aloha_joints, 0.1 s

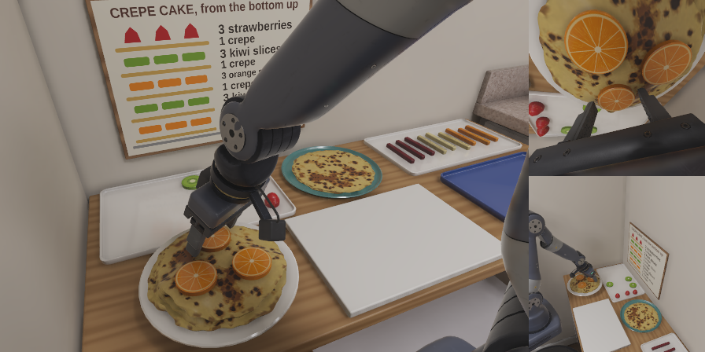R joints -7 21 116 7 18 -12, 461 59 83, 41 9 -91, -22 98 0, 68. Torso joints 507. Base. Camera 107 256 437, 64 -55 -53, -65 -76 -1
[-0.124, 0.372, 2.021, 0.131, 0.316, -0.211, 0.62, 0.507, 0.000, 0.000, 0.000]

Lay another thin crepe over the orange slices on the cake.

[-0.124, 0.372, 2.022, 0.130, 0.316, -0.211, 0.62, 0.507, 0.000, 0.000, 0.000]
